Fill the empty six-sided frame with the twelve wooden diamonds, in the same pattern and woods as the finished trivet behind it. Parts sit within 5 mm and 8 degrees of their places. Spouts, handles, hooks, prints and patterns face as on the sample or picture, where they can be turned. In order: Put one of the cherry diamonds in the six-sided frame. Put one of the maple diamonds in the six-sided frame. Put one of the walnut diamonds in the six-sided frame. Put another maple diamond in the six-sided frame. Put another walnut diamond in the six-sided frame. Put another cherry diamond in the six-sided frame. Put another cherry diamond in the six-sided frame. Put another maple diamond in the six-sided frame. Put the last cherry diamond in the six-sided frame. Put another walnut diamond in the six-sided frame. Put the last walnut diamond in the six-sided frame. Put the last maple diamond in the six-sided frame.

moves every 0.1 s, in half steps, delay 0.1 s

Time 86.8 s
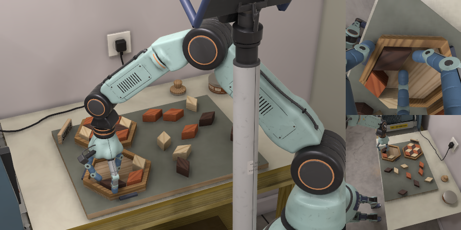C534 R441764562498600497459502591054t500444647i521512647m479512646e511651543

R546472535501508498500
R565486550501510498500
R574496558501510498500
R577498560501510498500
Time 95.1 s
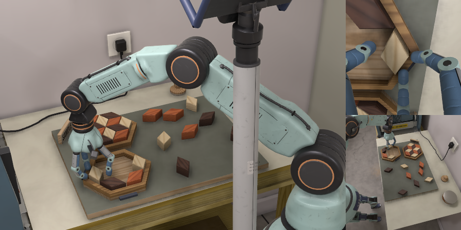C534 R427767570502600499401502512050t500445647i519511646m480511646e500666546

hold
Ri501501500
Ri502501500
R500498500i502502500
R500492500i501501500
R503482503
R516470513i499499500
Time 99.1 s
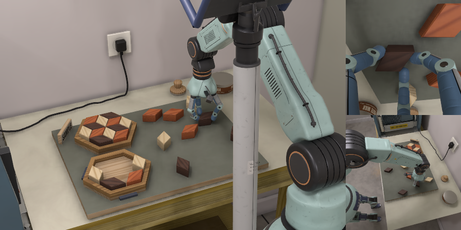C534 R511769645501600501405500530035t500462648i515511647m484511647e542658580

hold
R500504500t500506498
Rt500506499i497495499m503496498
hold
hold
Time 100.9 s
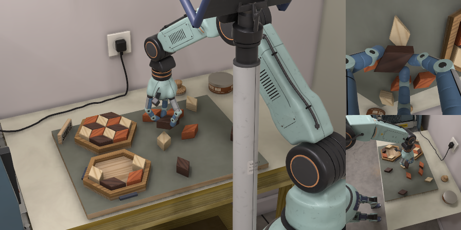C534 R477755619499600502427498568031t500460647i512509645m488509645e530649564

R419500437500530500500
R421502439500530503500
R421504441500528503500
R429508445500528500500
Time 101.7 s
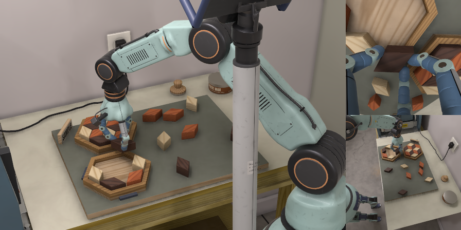C534 R446757595500600503460497592031t500460647i512509645m488509645e513655554

hold
R500500500500500500500
hold
hold
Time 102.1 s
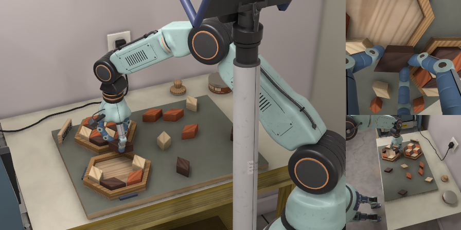C534 R445757594499600503461497592031t500460647i512509645m488509645e513655554

R499504502494498498500
R499508502491496495500i498494498m502496498
R500514503493496497500
R502518501
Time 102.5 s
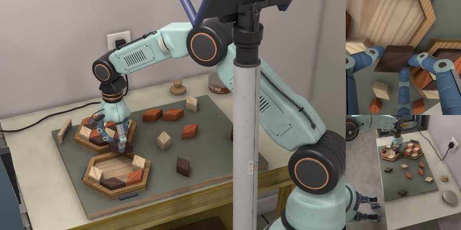C534 R445758594501600499459502591031t500459647i512509645m488509645e512658556

R502522501498500499500
R500524500
R500526500
R500522500
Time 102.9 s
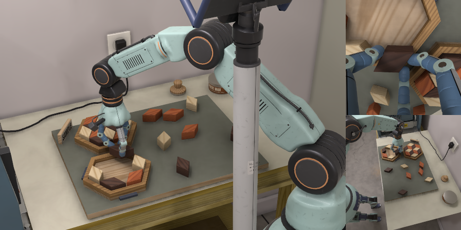C534 R445763595502600497459503591031t500459647i512508645m488509645e511660557

R500516500
R500512500
hold
hold
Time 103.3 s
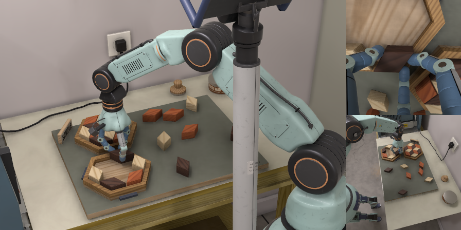C534 R445766594502600497459503591031t500459647i512508645m488509645e510662557

hold
Rt500494501i502501500m498501500
hold
Rt500494501
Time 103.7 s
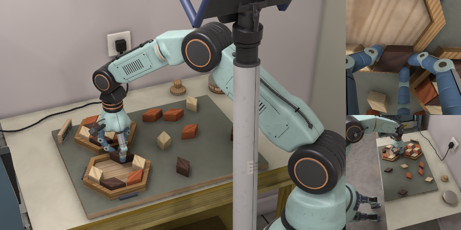C534 R445767595502600497459503591034t500456648i513509645m487509645e510662557

Rt500494500i502501500m498501500
Rm498500500
Rt500496499i503501500m497501500
Rt500497499i503501501m496501501
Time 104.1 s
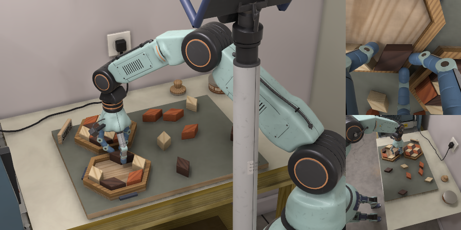C534 R445767595502600497459503591042t500449648i515510645m485510645e510662557

Rt500496499i504501501m496501501
Rt500496499i504501501m496502501
Ri503501501m496502501
Ri503502501
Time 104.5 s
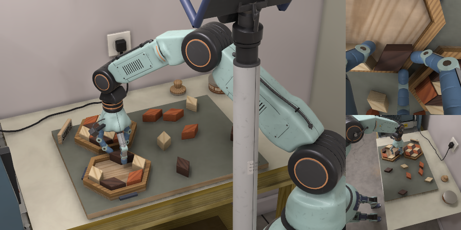C534 R445767595502600497459503591050t500445647i519511646m481511646e510662557

hold
hold
Ri502502500
Ri502502500
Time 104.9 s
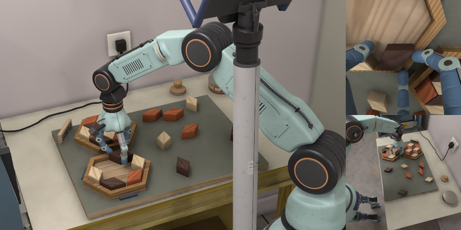C534 R445767594502600497459503591053t500444646i520512646m479512646e510662557

Ri502502500
Ri502502501
Ri502501501
R500492500i501500501
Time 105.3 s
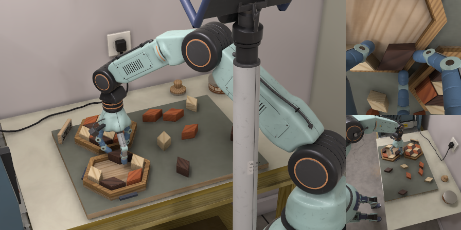C534 R445767594502600498459503591055t500444646i522513646m479512646e510662557

R502484504500502500500i500499501
R508472519500506500500i499499500
R518464538500510500500
R528474564502514501500
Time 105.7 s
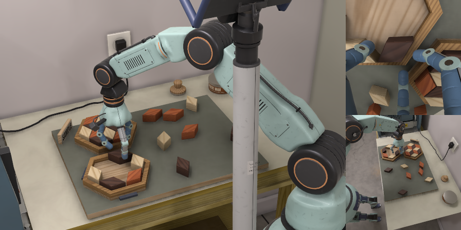C534 R447761599502600498463503593054t500444646i522512647m479512646e512660558

R538490587502518501500
R543498599500520500500
R543500602500520500500
R543500602503520500500
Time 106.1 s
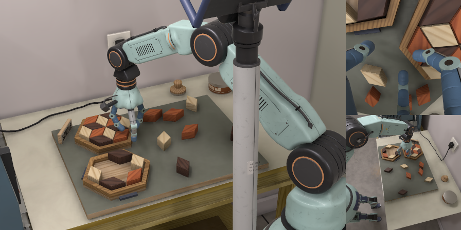C534 R456759619501600497477503597054t500444646i522512647m479512646e517664568

R543500602503520500500
R545502603503520500500
R543506602502520501500
R541514595502520501500
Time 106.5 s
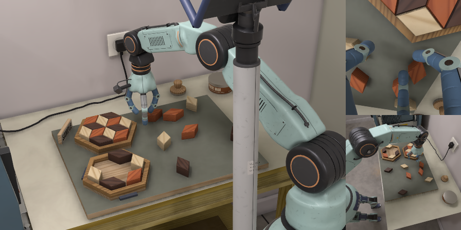C534 R465760639500600498490502599054t500444646i522512647m479512646e519672576

R536518583503518500500
R523514554503512500500
R511510527503508500500
R504504511
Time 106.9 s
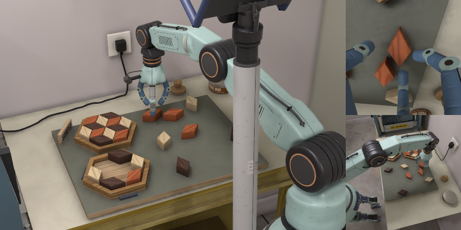C534 R472763654500600499501501600054t500444646i522512647m479512646e522686585

hold
R500500500
hold
R500502500t500507500i495497499m504498500
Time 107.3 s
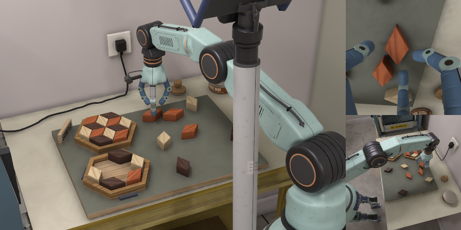C534 R472763655500600500503500600054t500444646i522512647m479512646e522687585

R500510500t500513500
R500520500500500503500t500512500i495497500m504498500
R500528500t500512500i497498500m504498500
R500528500t500512500i498499500m503498500
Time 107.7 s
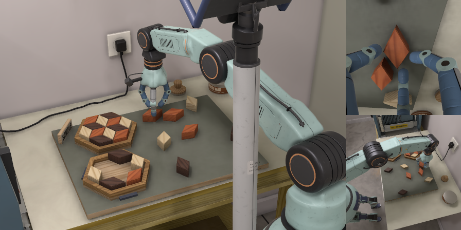C534 R472767655499600500503500600038t500458646i516509647m483510647e522688586

R500520500t500512500
R500514500t500502500i497498499m502498499
Rt500504498i493494496m506494496
R499508502
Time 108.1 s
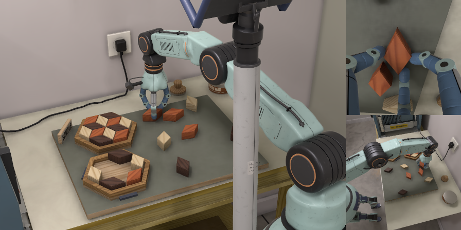C534 R472769655499600500503500600034t500460647i514510646m486510646e522689586

Rt500507498i495494497
Ri497495499m503495499
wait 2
R498496499i498494498m503494498
R498486496500498500500
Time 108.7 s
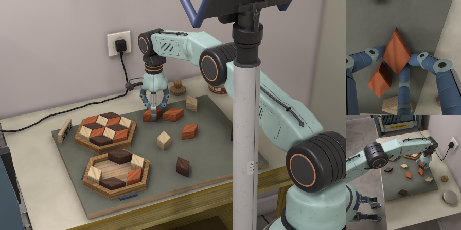C534 R472770655499600500503500600031t500460646i512509646m487509646e522689586

R491464482500494500500
R481444464500492500500
R468440444501490498500m502495499
R458450428501486498500
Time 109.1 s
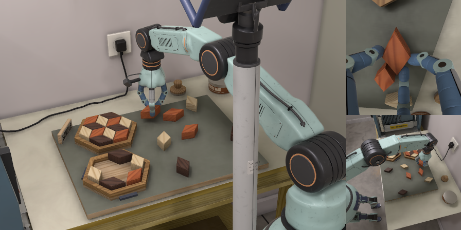C534 R470763651499600500499500600031t500460646i513508646m487509646e522682583

R453468421500484500500
R453486421500486500500i499494498m501494498
R455496422500486500500
R455498419500486500500
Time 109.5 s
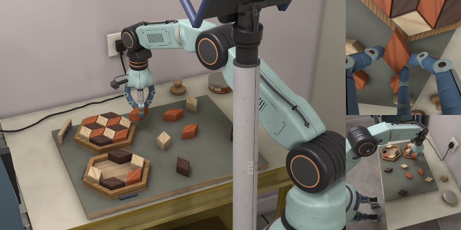C534 R459755633499600501487499599031t500459647i513508646m487508646e518668571

R455500419499486502500
R452500420499486502500
R452500420500486500500
R453500418500486500500
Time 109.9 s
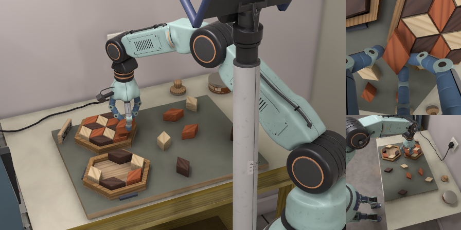C534 R450755617498600501478499597032t500459647i513508645m487508646e515664565

R455502419500486500500
R455504422500486500500
R457506426499486502500
R462510436499486502500
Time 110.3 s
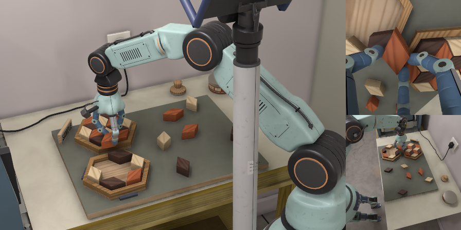C534 R438756598499600502466498594032t500459647i513508645m487508646e509661555

R474508456500490500500
R488504477500494500500
R496502492
hold
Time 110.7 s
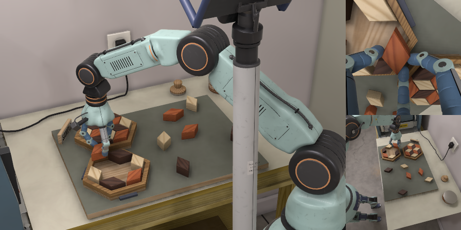C534 R434757589498600502460498592032t500459647i513508645m487508646e507662553

hold
R497504500497502497500
R494508501494502495500
R495514503494502495500
